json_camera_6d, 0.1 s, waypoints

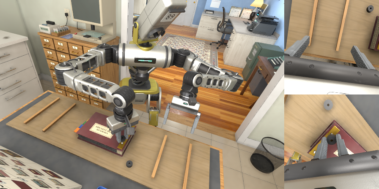R -80 175 645, -9 80 59, -82 27 -50, 24. L 157 136 682, -24 95 19, -93 -28 24, 110. Base. Camera 626, 9 -80 -59
{"right": {"position": [-0.080, 0.175, 0.645], "rotation": [0.562, 0.530, -0.634, -0.822, 0.273, -0.500], "gripper": 0.024}, "left": {"position": [0.157, 0.136, 0.682], "rotation": [-0.284, 0.124, -0.951, -0.929, -0.281, 0.241], "gripper": 0.110}, "base": [0.000, 0.000, 0.000]}

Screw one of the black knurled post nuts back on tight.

{"right": {"position": [-0.081, 0.187, 0.654], "rotation": [0.598, 0.518, -0.612, -0.796, 0.296, -0.527], "gripper": 0.000}, "left": {"position": [0.156, 0.136, 0.682], "rotation": [-0.283, 0.123, -0.951, -0.930, -0.277, 0.241], "gripper": 0.110}, "base": [0.000, 0.000, 0.000]}
